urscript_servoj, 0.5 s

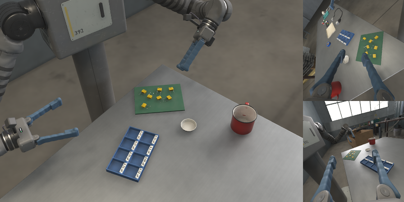R joints 1 40 16 110 -87 108 -93, 394 -250 201, 4 100 -7, 100 -4 -8, 124. L joints 0 50 13 128 -108 99 -125, 391 228 159, 18 -80 -57, -70 30 -65, 57. Camera 1101 -354 978, -57 35 -74, 56 83 -5
servoj([0.0261, 0.6917, 0.2804, 1.9113, -1.5193, 1.8925, -1.6302]) # right
rq_move(0) # right
servoj([0.0069, 0.8747, 0.2193, 2.2350, -1.8860, 1.7352, -2.1775]) # left
rq_move(137) # left

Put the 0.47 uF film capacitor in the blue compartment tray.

servoj([0.0253, 0.6912, 0.2814, 1.9113, -1.5191, 1.8921, -1.6302]) # right
servoj([0.3099, 0.9527, -0.2080, 2.2908, -2.1853, 1.7186, -2.1883]) # left
rq_move(197) # left
